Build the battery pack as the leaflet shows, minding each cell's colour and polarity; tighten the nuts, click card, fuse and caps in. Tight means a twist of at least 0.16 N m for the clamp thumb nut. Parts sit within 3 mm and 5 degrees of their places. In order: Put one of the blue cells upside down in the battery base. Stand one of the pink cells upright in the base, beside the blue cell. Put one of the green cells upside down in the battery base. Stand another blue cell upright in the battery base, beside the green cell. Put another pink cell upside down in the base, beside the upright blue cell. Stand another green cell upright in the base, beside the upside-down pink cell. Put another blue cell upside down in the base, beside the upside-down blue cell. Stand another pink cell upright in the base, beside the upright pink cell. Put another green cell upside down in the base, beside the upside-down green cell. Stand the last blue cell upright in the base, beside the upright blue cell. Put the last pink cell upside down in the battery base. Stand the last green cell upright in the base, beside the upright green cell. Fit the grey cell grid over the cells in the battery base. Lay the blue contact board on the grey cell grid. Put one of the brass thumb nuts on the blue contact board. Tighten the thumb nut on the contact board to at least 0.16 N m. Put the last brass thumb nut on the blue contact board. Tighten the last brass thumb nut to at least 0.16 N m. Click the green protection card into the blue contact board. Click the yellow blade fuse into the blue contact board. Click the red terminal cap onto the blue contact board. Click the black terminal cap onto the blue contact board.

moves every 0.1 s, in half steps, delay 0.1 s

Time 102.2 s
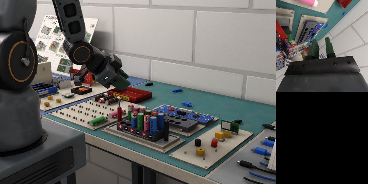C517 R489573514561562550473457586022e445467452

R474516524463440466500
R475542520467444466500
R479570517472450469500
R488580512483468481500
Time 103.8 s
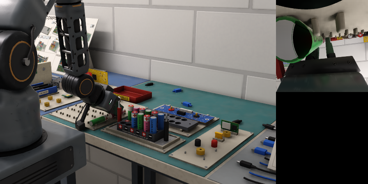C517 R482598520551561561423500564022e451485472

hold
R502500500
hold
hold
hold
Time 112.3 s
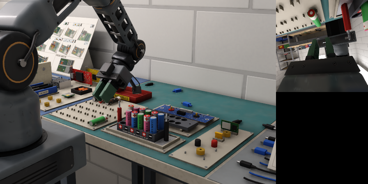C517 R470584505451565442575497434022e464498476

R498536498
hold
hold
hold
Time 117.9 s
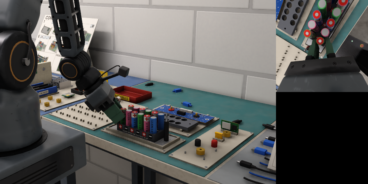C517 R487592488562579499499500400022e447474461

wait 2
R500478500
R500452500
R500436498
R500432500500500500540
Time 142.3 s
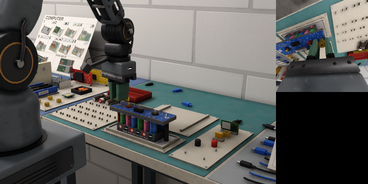C517 R486580496500600500432500574019e454468449

hold
R500504500
R500506500500508500500
R500506500500550500500
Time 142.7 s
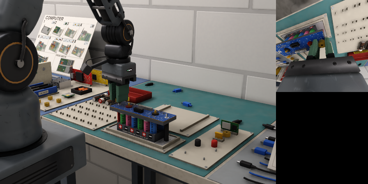C517 R486581496500600500433500574019e455468449

R500502500500594500500
R500500500500612500500
R500500500498616500500
R500500500498618500500
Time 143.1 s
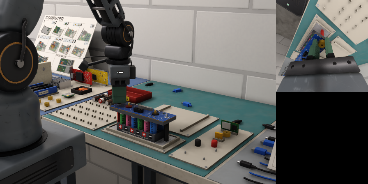C517 R485582496500600500496500600019e455468449

R500500500498618500500
R500500500498616500500
R500500500498616500500
R500500500498618500500
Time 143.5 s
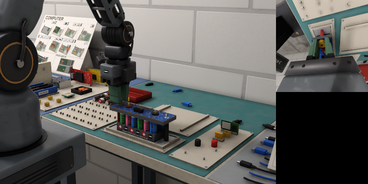C517 R485582496500600501575500566019e455468449

R500500500498618500500
R500500500498618500500
R500500500498616500500
R500500500498616500500
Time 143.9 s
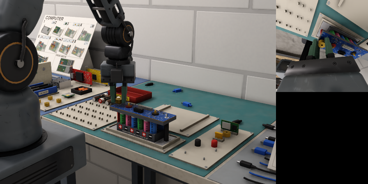C517 R485582496500600500599500483019e455468449

R500500500498618500500
R500500500498618500500
R500500500498618500500
R500500500498618498500
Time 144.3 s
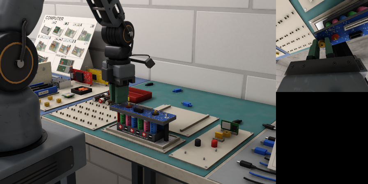C517 R485582496500600500549500413019e455468450

R500500500498616498500
R500500500498616500500
R500500500498618500500
R500500500498618500500
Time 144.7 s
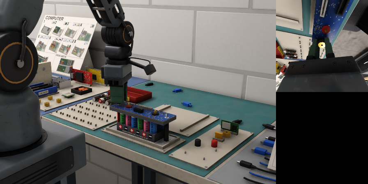C517 R485582496500600500463500407019e455468450

R500500500498618500500
R500500500498618500500
R500500500498618500500
R500500500498616500500
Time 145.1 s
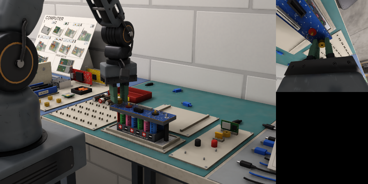C517 R485582496500600500404500470019e455468450

R500500500498608500500
R500500500498568500500
R500500500498524500500
hold
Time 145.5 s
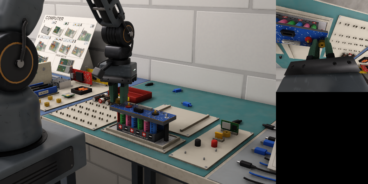C517 R485582496500600500405500533019e455468450

hold
R500500500500498500510
R500500500500488500509
R500500500500448500500
R500500500500406500500
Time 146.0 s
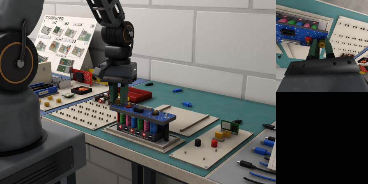C517 R485582496500600500403500524020e455468450

R500500500500386500500
R500500500502384502500
R500500500502384502500
R500500500500384500500
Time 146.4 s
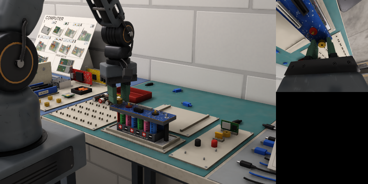C517 R485582496500600500417500444028e455468450

R500500500500384500500
R500500498500384500500
R500500498500384502500
R500498500500384502500
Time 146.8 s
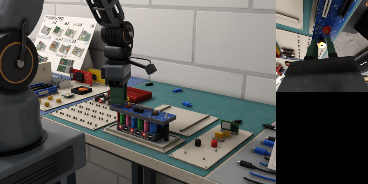C517 R485582496501600500491500400028e455468450

R500500500502384502500
R500500500502384500500
R500500500500384500500
R500500500500384500500
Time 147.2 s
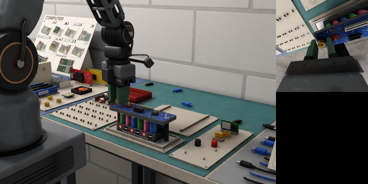C517 R485582496500600500571500430028e455468450

R502500500500384502500
R502500500500384502500
R500500500502384500500
R500500500502384500500
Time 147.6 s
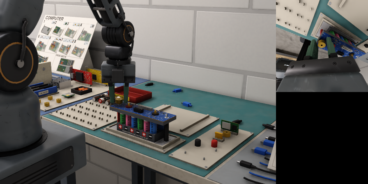C517 R486582496500600500599500511028e455468450

R500500500500384500500
R500500500500386500500
R500500500500384502500
R500500500500384502500
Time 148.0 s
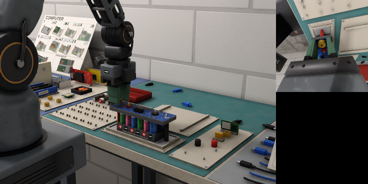C517 R485582496500600500555500583028e455468450

R500500500502384500500
R500500500502384500472
R500498500500384500500
R500500500500400500500
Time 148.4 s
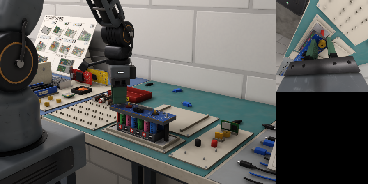C517 R485582496500600500471500596028e455468450

R500500500500482500500
R500500500500570500500
R502500500500610500500
R502500500500616500500
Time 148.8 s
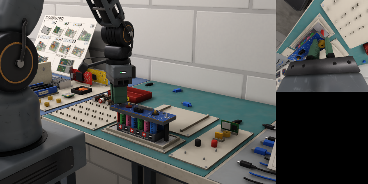C517 R485582496500600500477500597019e455468450

R502500500500616500500
R500500500498616500500
R500500498498616500500
R500500498498618500500
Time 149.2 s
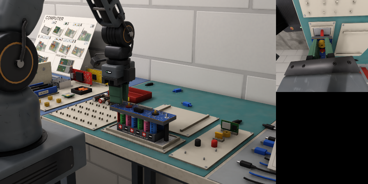C517 R485582496500600501560500580019e455468450

R500500498498618500500
R500500498498616500500
R500500498498616500500
R500500498498616500500
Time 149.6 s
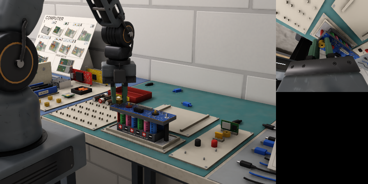C517 R485582496500600501600500503019e455468449

R500500498498616500500
R500500498498616500500
R500500498498616500500
R500500500498618500500
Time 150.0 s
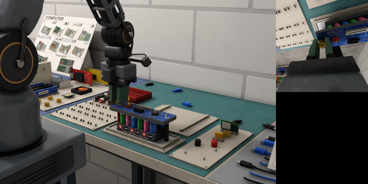C517 R485582496500600501566500425019e455468449

R500500500498618500500
R500500500498616500500
R500500500498616500500
R500500500498616500500
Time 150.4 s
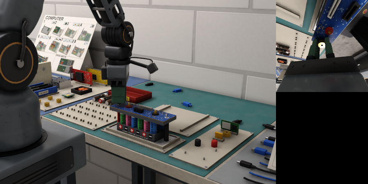C517 R486582496500600501483501401019e455468450

R500500500498616500500
R500500500498618500500
R500500500498618500500
R500500500498616500500
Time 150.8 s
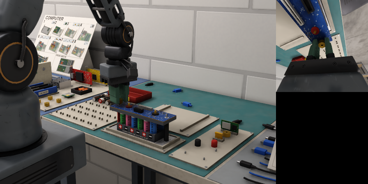C517 R485582496500600500413501451019e455468450

R500500500498616500500
R500500500500610500500
R500500500500568500500
R500500500500524500500
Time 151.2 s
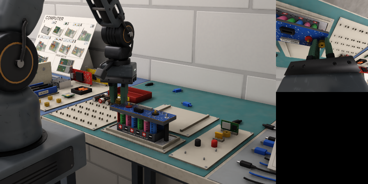C517 R485582496500600500404500529019e455468450

hold
hold
R500500500500496500510
R500500500500486500509
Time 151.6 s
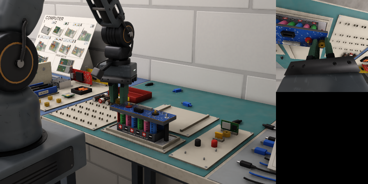C517 R485582496500600500406500533019e455468450

R500500500500446500500
R500500500500406500500
R500500500500388500500
R500500500500384502500
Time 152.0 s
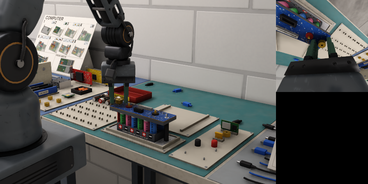C517 R485582496500600500401500484028e455468450

R500500500500384502500
R500500500502384500500
R500500500502384500500
R500498500500384502500
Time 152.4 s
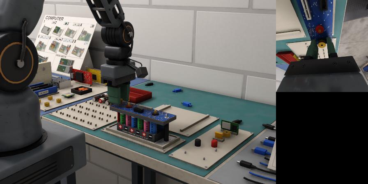C517 R485582496500600500449501414028e455468450

R500500500500384502500
R500500500500384500500
R500500498500384500500
R500500500502384500500
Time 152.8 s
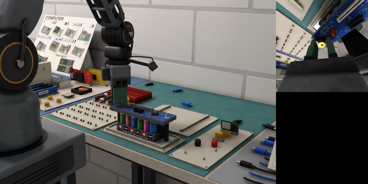C517 R485582496500600500534500406028e455468450

R500500500502384502500
R500500500500384502500
R502500500500384500500
R502500500500384500500
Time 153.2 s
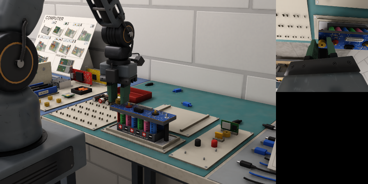C517 R485582496500600500594500467028e455468450

R500500500500384500500
R500500500502384500500
R500500500502384502500
R500500500500384500500
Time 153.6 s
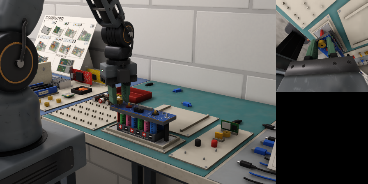C517 R486582496500600500585500552028e455468450

R500500500500384500500
R500500500500384500500
R500500500500384500500
R500500500500384502472
